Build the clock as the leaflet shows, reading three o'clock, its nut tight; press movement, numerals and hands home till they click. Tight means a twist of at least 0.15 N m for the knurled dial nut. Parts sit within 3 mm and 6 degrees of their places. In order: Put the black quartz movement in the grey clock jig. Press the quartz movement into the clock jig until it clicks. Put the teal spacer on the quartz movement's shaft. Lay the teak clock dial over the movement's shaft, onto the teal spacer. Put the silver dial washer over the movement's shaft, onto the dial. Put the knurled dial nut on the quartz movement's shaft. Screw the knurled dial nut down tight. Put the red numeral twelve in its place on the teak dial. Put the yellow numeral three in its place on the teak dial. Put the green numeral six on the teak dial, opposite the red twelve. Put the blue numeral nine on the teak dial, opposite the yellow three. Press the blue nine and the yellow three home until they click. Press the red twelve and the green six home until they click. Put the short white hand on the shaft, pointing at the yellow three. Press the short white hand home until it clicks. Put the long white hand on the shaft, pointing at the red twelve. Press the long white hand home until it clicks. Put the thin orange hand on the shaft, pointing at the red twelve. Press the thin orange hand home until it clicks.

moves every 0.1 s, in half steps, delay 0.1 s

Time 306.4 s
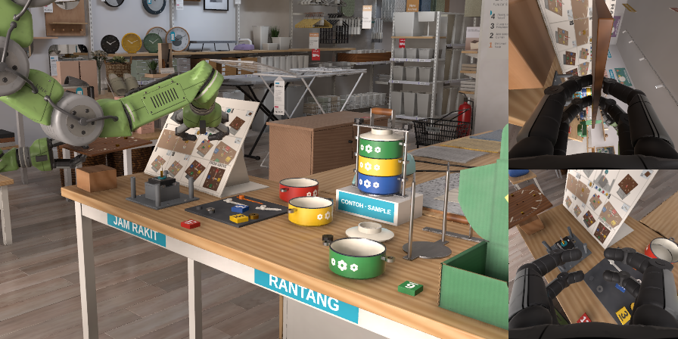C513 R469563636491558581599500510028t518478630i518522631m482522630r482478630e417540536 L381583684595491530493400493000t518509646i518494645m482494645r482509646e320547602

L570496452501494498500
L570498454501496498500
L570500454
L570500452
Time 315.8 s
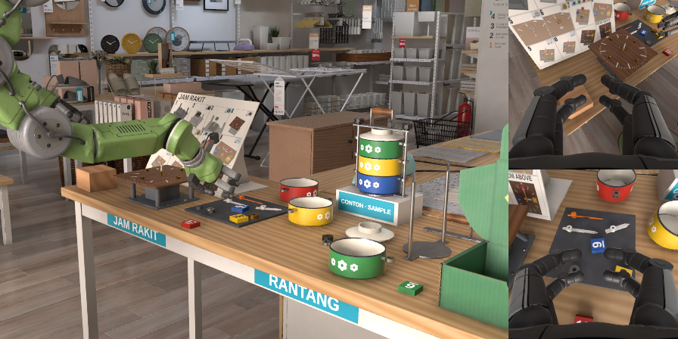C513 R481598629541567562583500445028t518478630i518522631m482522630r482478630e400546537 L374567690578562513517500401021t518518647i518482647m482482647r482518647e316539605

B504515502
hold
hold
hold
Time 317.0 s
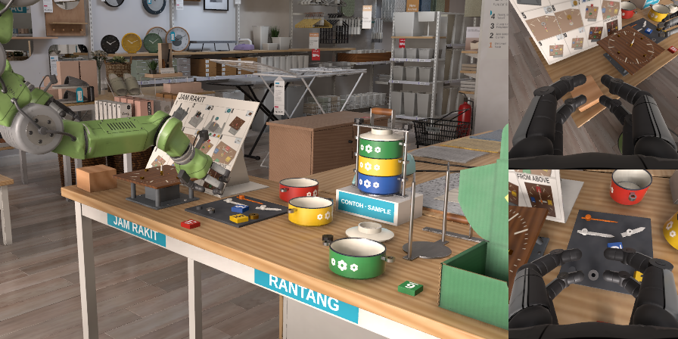C513 R476598634541567562584500445028t518478630i518522631m482522630r482478630e395546544 L369567695578562514517500402021t518518647i518482647m482482647r482518647e310539611

R500532500
R500536500
R500536500
R500528497
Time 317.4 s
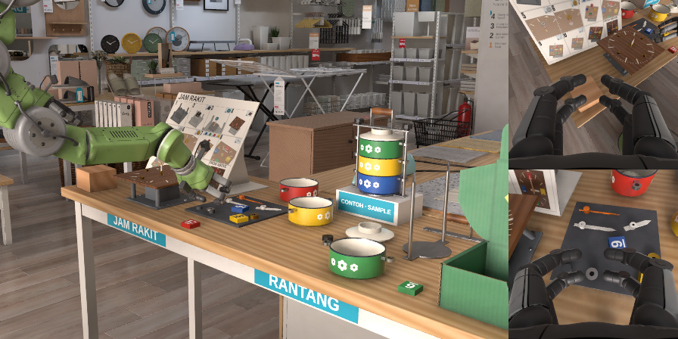C513 R477606635541567562584500445028t518478630i518522631m482522630r482478630e396547545 L369568695578562514517500402021t518518647i518482647m482482647r482518647e310539611

R498518496
R500510497
hold
hold
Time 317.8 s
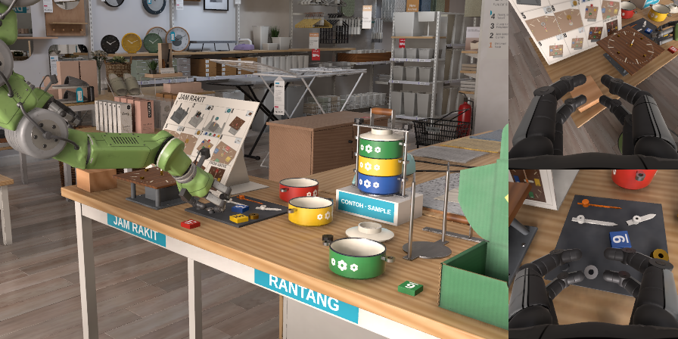C513 R477609634541567562584500445028t518478630i518522631m482522630r482478630e396548545 L369567695578562514517500402021t518518647i518482647m482482647r482518647e310539611

R498500499
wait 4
R498498499
hold
hold
hold
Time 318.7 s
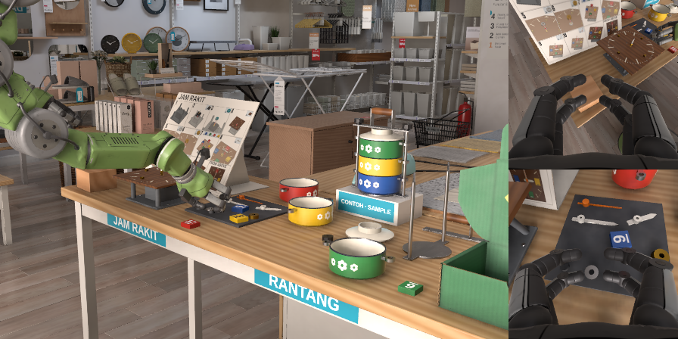C513 R477610635541567562584500445028t518478630i518522631m482522630r482478630e396548545 L369567695578562514517500402021t518518647i518482647m482482647r482518647e310539611

R497498500t500506500i500495500m500495500r500505500
R496498502
R498500503i500495500m500495500r500505500
Rt500503500i500495500m500495500r500505500
hold
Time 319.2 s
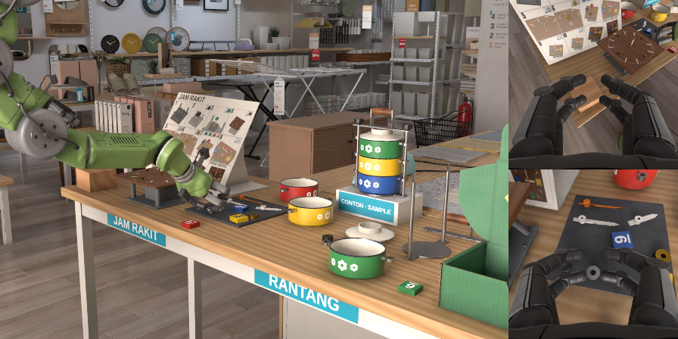C513 R476610635541567562584500445018t518484630i518517631m482517630r482483631e396548545 L369567695578562514517500402021t518518647i518482647m482482647r482518647e310539611

Rt500502500m500499500r500501500
Rt500500499i500495498m500494497r500506497
hold
Rt500502499i500495498m500493497r500508497
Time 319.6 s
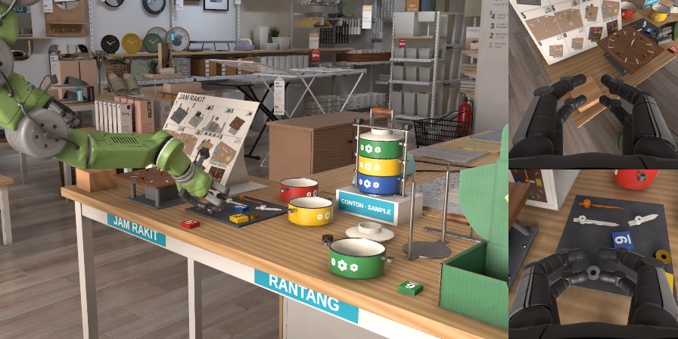C513 R476610635541567562584500445012t518486630i518513630m482516631r482484631e396548545 L369567695578562514517500402021t518518647i518482647m482482647r482518647e310539611

R500498497m500492497r500508496
R500488497t500503499i500497499m500491497r500509496
R497474500t500502499i500497498m500491496r500510495
R489452509502498501500t500499501i500505502m500498499r500502499
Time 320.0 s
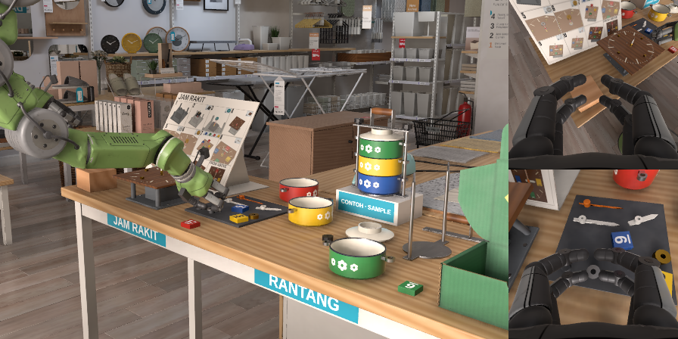C513 R476609635540568562584500445005t518488629i518509628m482515631r482485631e396548545 L369567695578562514517500402021t518518647i518482647m482482647r482518647e310539611

R479434519500494500500t500498502m500498499r500503499
R463434535500488500500
R449442550500484500500m500497499
R441450558500482500500
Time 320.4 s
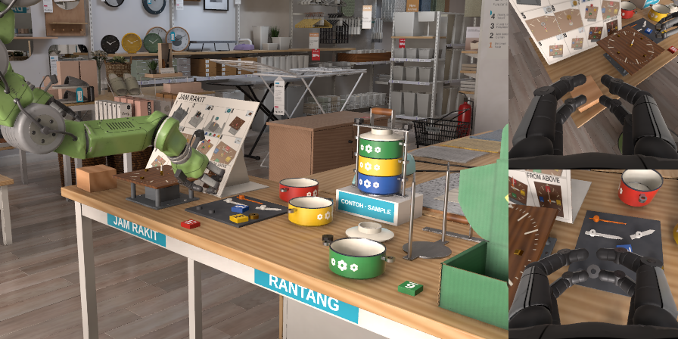C513 R472597640538568563586500449010t518487630i518513630m482515631r482485631e395546544 L369567695578562514517500402021t518518647i518482647m482482647r482518647e310539611

R438454559502482501500r500504498
R438458559502482501500m500496498
R437464560502482501500
R433472562500480500500m500495498r500505498
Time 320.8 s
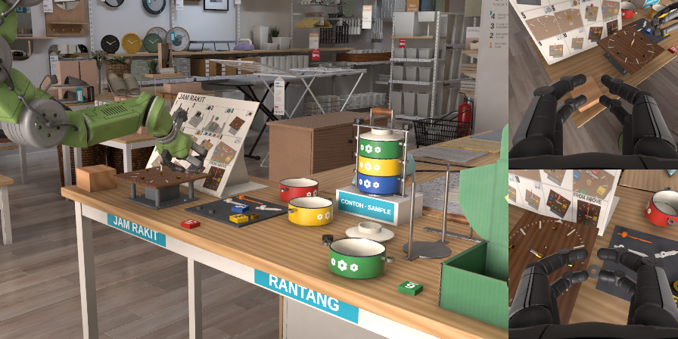C513 R458587653529567568592500460011t518486631i518513630m482515631r482485631e396543547 L369567695578562514517500402021t518518647i518482647m482482647r482518647e310539611

R433480562500480500500
R434486561502480501500
R442492557502480501500m500494497
R463504535r500506498
